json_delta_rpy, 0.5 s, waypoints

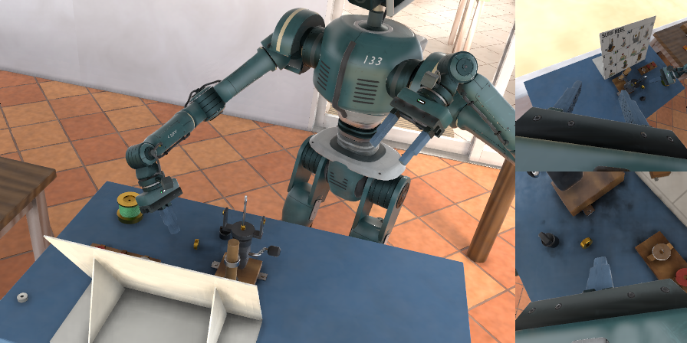R 559 -186 51, -3 54 -84, 100 5 -1, 0. L 398 267 435, 69 -18 -70, -25 -97 -1, 68. Base. Camera 1300 605 970, -67 -49 -56, -63 77 9

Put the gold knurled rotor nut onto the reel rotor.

{"right": {"position": {"x": -5.5, "y": -5.4, "z": -12.2}, "rotation": {"roll": 0.7, "pitch": 0.2, "yaw": 3.5}}, "left": {"position": {"x": 0.0, "y": 0.3, "z": 0.0}}, "base": {"forward": 0.1, "left": -0.1, "turn_left": 0.0}}
